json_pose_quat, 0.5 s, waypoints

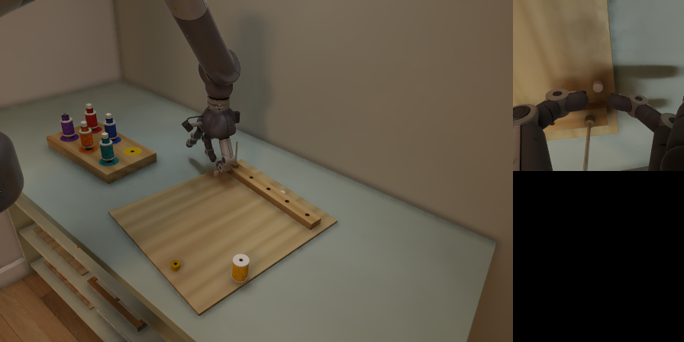R 701 -17 48, 0 0 -100, 48 88 0, 25, tips 0 -25 158, 30 122 159, 0 23 160, -30 124 157. Base. Camera -55 -521 606, 76 37 -53, 49 -87 8
{"arm": {"position": [0.701, -0.017, 0.048], "rotation": [0.001, -0.246, -0.969, -0.001], "gripper": 0.025, "thumb": [0.000, -0.025, 0.158], "index": [0.030, 0.122, 0.159], "middle": [0.000, 0.023, 0.160], "ring": [-0.030, 0.124, 0.157]}, "base": [0.000, 0.000, 0.000]}

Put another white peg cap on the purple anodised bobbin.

{"arm": {"position": [0.701, -0.017, 0.024], "rotation": [0.000, -0.246, -0.969, -0.001], "gripper": 0.017, "thumb": [0.000, -0.021, 0.158], "index": [0.030, 0.125, 0.157], "middle": [0.000, 0.018, 0.160]}}
